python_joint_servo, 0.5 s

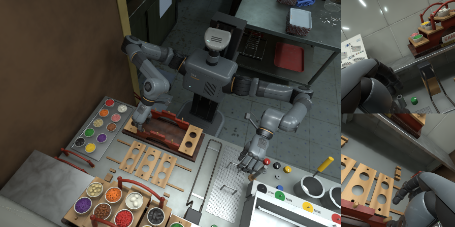R joints 115 73 -87 116 87 -81 78, 571 -129 948, -4 0 -100, 98 -18 -4, 17, tips 17 23 123, 26 70 125, 6 43 75, -13 40 67. L joints 125 118 -100 109 -87 50 -145, 551 345 1021, 44 -19 -88, -89 -21 -41, 36, tips 17 -20 124, 26 -73 125, 6 -73 125, -15 -73 121. Torso joints 388. Base. Camera 980 220 1869, -49 -25 -84, -49 87 3
right.servo_j([2.004, 1.270, -1.514, 2.026, 1.516, -1.420, 1.367])
right.gripper.move(0.017)
right.move_thumb(0.017, 0.023, 0.123)
right.move_index(0.026, 0.070, 0.125)
right.move_middle(0.006, 0.043, 0.075)
right.move_ring(-0.013, 0.040, 0.067)
left.servo_j([2.175, 2.052, -1.748, 1.894, -1.516, 0.871, -2.533])
left.gripper.move(0.036)
left.move_thumb(0.017, -0.020, 0.124)
left.move_index(0.026, -0.073, 0.125)
left.move_middle(0.006, -0.073, 0.125)
left.move_ring(-0.015, -0.073, 0.121)
torso.move(0.388)
base.move(0.000, 0.000, 0.000)

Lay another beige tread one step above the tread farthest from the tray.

right.servo_j([2.001, 0.895, -1.570, 1.711, 1.457, -1.362, 1.430])
right.move_ring(-0.013, 0.041, 0.067)
left.servo_j([2.175, 2.053, -1.749, 1.895, -1.516, 0.870, -2.533])
left.move_index(0.026, -0.074, 0.125)
